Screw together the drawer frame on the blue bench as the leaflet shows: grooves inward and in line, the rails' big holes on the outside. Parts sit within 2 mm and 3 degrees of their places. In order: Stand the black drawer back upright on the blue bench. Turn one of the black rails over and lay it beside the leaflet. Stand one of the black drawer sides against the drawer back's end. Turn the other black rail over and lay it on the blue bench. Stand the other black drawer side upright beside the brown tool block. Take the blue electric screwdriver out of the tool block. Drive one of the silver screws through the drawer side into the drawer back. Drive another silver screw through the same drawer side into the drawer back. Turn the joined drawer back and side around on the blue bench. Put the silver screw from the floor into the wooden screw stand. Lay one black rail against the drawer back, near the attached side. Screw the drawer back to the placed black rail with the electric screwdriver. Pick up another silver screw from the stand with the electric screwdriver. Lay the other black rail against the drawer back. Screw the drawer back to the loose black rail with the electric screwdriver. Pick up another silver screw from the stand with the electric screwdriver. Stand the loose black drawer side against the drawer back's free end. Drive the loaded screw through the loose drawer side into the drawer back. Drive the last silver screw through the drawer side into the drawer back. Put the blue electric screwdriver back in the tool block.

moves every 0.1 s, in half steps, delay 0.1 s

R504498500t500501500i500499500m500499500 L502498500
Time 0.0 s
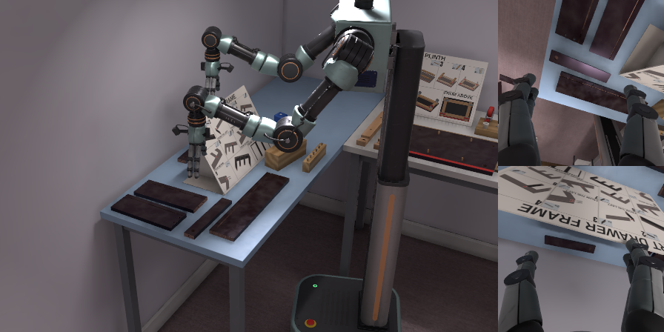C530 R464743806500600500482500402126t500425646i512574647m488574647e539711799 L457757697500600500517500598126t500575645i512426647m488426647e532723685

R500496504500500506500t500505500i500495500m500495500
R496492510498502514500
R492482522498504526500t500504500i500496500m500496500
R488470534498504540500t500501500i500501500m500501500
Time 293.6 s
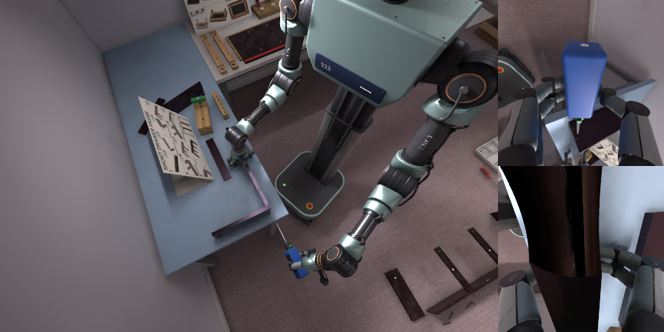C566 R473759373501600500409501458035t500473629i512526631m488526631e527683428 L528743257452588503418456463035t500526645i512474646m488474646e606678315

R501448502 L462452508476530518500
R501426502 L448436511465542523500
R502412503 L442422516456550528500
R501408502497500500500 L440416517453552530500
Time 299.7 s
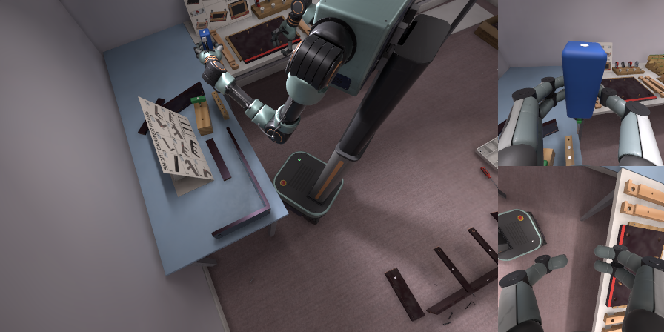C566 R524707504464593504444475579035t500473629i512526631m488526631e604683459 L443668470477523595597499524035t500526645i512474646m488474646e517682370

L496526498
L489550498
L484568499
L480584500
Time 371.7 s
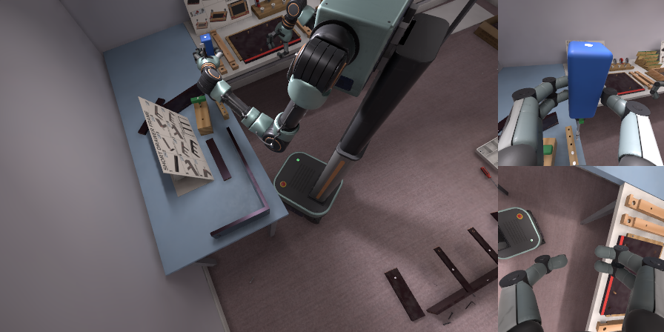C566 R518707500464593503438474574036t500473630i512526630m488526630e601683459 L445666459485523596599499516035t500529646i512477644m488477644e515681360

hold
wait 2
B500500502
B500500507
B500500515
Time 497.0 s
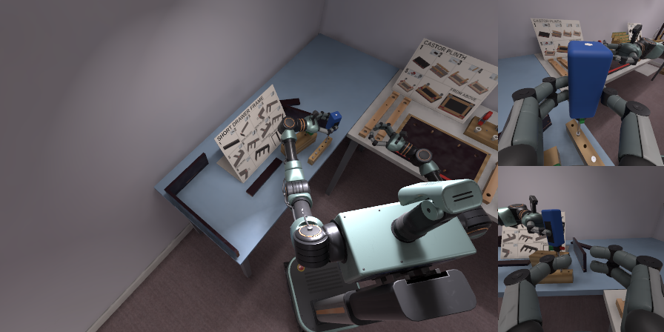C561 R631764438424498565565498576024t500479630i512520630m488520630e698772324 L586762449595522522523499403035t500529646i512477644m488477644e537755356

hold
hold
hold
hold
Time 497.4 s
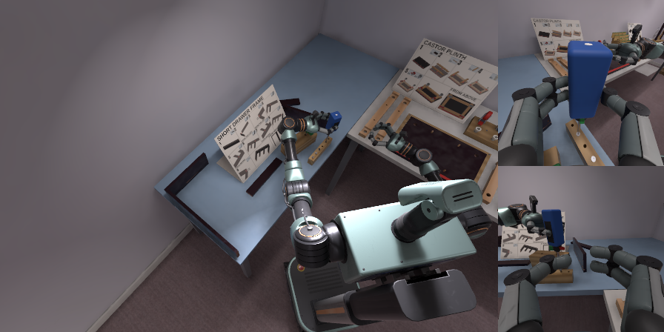C561 R631764438424498565565498576024t500479630i512520630m488520630e698772324 L586762449595522522523499403035t500529646i512477644m488477644e537755356

hold
hold
hold
hold
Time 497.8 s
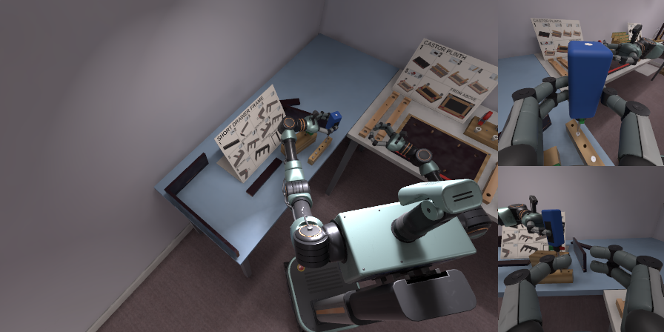C561 R631764438424498565565498576024t500479630i512520630m488520630e698772324 L586762449595522522523499403035t500529646i512477644m488477644e537755356

hold
hold
hold
hold
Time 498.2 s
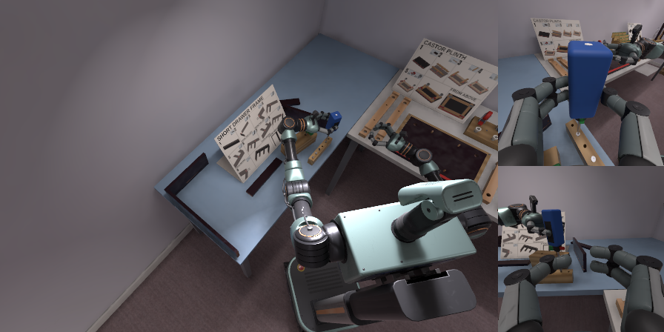C561 R631764438424498565565498576024t500479630i512520630m488520630e698772324 L586762449595522522523499403035t500529646i512477644m488477644e537755356

hold
hold
hold
hold
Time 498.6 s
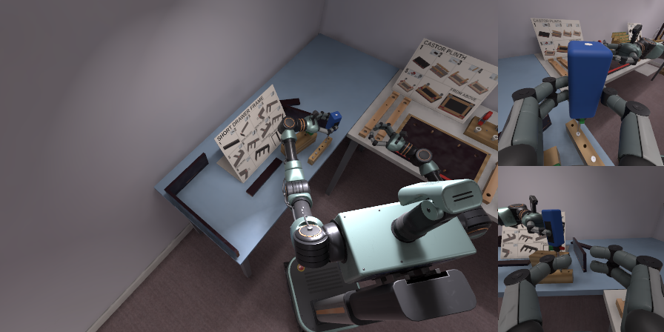C561 R631764438424498565565498576024t500479630i512520630m488520630e698772324 L586762449595522522523499403035t500529646i512477644m488477644e537755356

hold
hold
hold
hold
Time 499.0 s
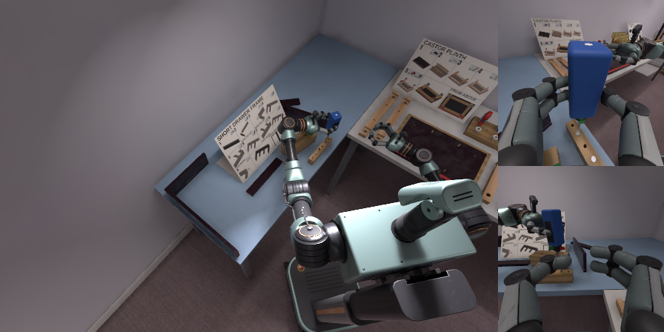C561 R631764438424498565565498576024t500479630i512520630m488520630e698772324 L586762449595522522523499403035t500529646i512477644m488477644e537755356

hold
hold
hold
hold
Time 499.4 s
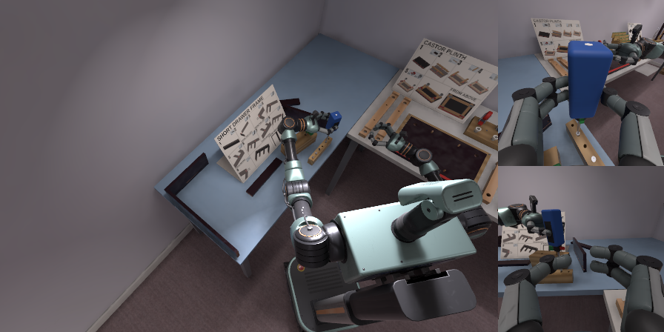C561 R631764438424498565565498576024t500479630i512520630m488520630e698772324 L586762449595522522523499403035t500529646i512477644m488477644e537755356

hold
hold
hold
hold
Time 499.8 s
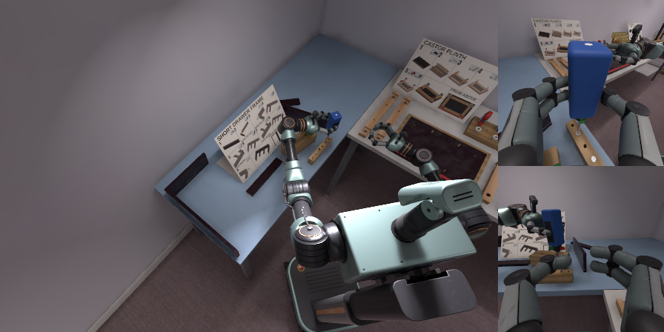C561 R631764438424498565565498576024t500479630i512520630m488520630e698772324 L586762449595522522523499403035t500529646i512477644m488477644e537755356

hold
hold
hold
hold
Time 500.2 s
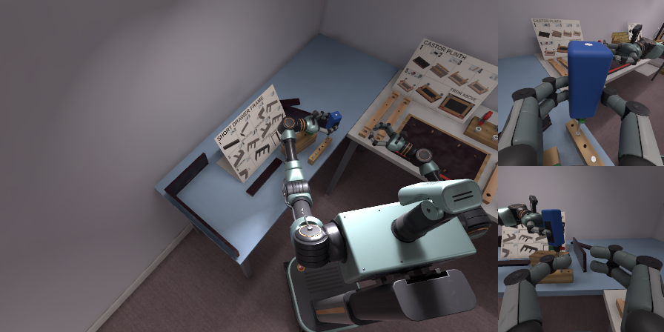C561 R631764438424498565565498576024t500479630i512520630m488520630e698772324 L586762449595522522523499403035t500529646i512477644m488477644e537755356

hold
hold
hold
hold
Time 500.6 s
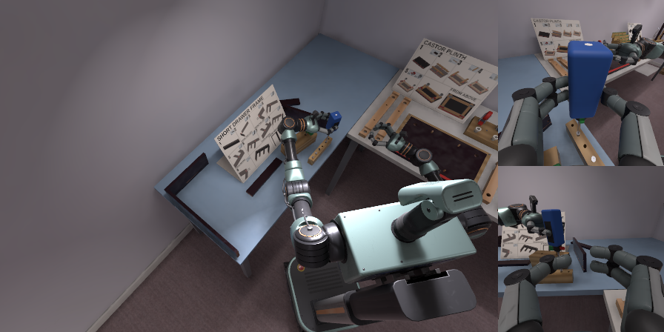C561 R631764438424498565565498576024t500479630i512520630m488520630e698772324 L586762449595522522523499403035t500529646i512477644m488477644e537755356

hold
hold
hold
hold
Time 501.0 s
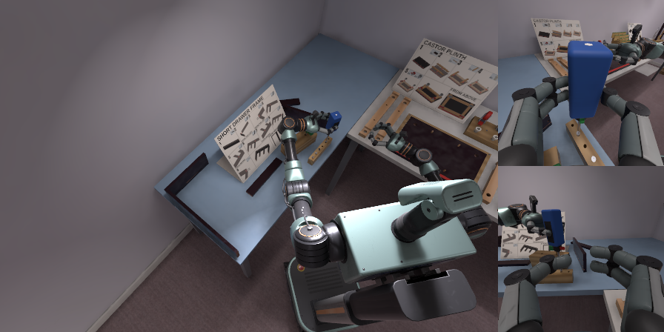C561 R631764438424498565565498576024t500479630i512520630m488520630e698772324 L586762449595522522523499403035t500529646i512477644m488477644e537755356

hold
hold
hold
hold
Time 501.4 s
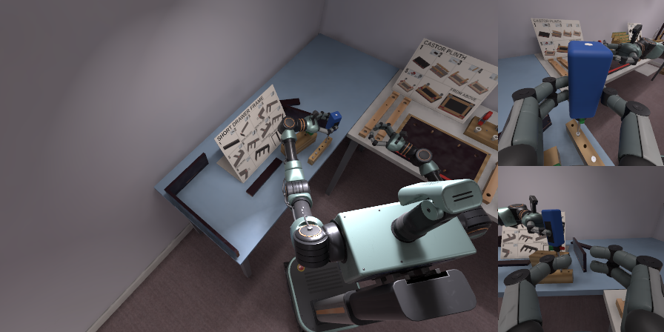C561 R631764438424498565565498576024t500479630i512520630m488520630e698772324 L586762449595522522523499403035t500529646i512477644m488477644e537755356

hold
hold
hold
hold
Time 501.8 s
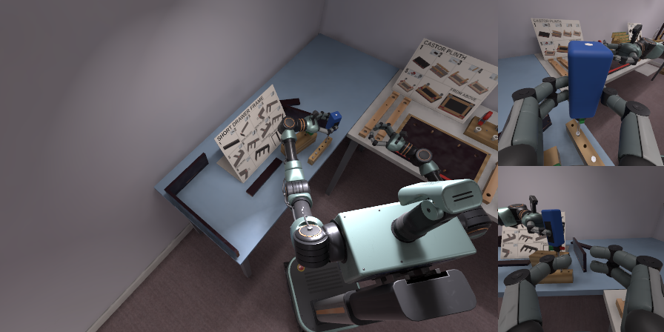C561 R631764438424498565565498576024t500479630i512520630m488520630e698772324 L586762449595522522523499403035t500529646i512477644m488477644e537755356

hold
hold
hold
hold
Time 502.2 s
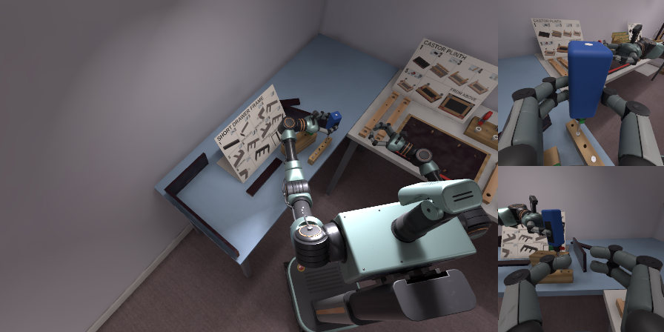C561 R631764438424498565565498576024t500479630i512520630m488520630e698772324 L586762449595522522523499403035t500529646i512477644m488477644e537755356

hold
Rt500499501i500501501m500501501
Rt500492508i500509508m500509508
Rt500476515i500527516m500527516
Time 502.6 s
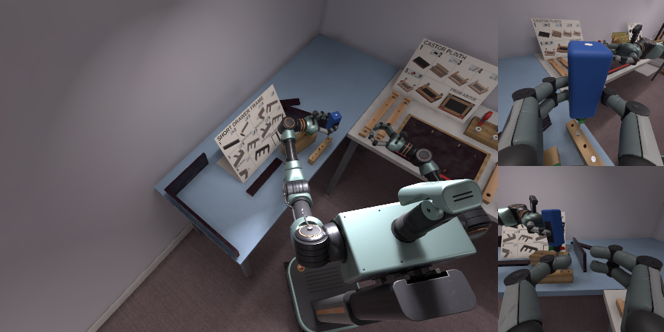C561 R631764438424498565565498576025t500478630i512520631m488520631e698772324 L586762449595522522523499403035t500529646i512477644m488477644e537755356

Rt500458516i500541516m500541516
Rt500459509i500544508m500544508
Rt500472502
Rt500484498i500515498m500515498
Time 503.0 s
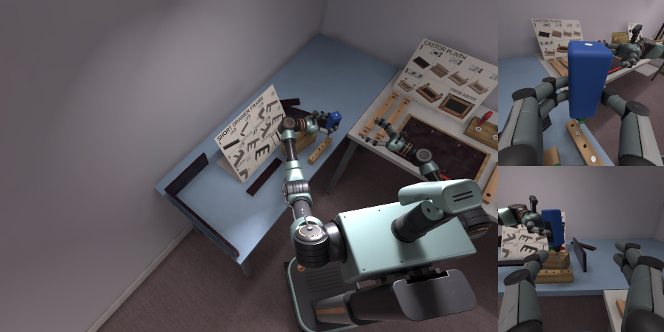C561 R631764438424498565565498576111t500436648i512565648m488565648e698772324 L586762449595522522523499403035t500529646i512477644m488477644e537755356

Rt500492498
hold
hold
Rm500501500
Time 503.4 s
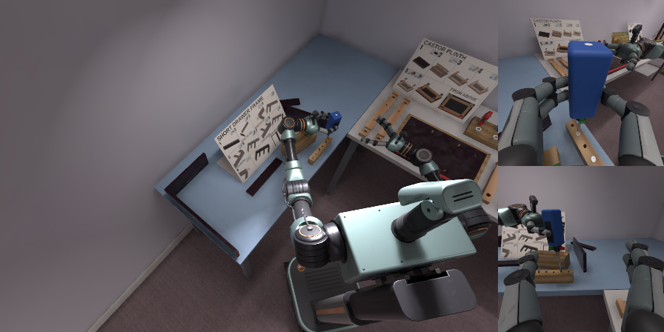C561 R631764438424498565565498576126t500425646i512573647m488573647e698772324 L586762449595522522523499403035t500529646i512477644m488477644e537755356

hold
hold
hold
hold
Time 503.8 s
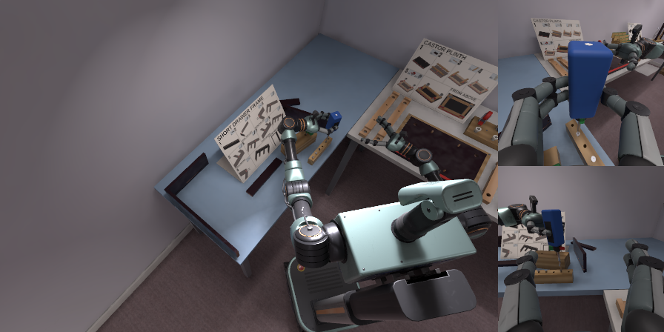C561 R631764438424498565565498576126t500425645i512573647m488574647e698772324 L586762449595522522523499403035t500529646i512477644m488477644e537755356

hold
hold
hold
hold
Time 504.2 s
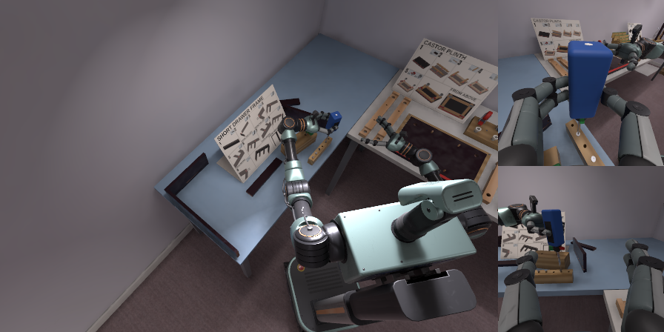C561 R631764438424498565565498576126t500425645i512573647m488574647e698772324 L586762449595522522523499403035t500529646i512477644m488477644e537755356

hold
hold
hold
R488504490503496493500t500503500i500498500m500497500 L497504496
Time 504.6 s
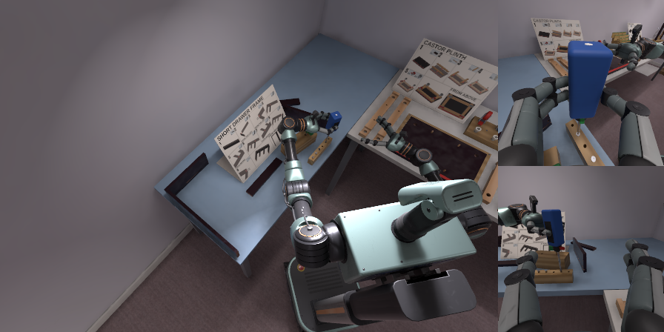C561 R631764438424498565565498576126t500425645i512573647m488574647e698772324 L586762449595522522523499403035t500529646i512477644m488477644e537755356

R474514481503492487500t500511500i500490500m500489500 L497500496
R456528466508484478500t500512500i500489500m500489500 L497492496
R441540453510478467500t500511499i500489499m500490499 L499482496
R435552442509474457500t500508499i500490499m500490499 L499466496
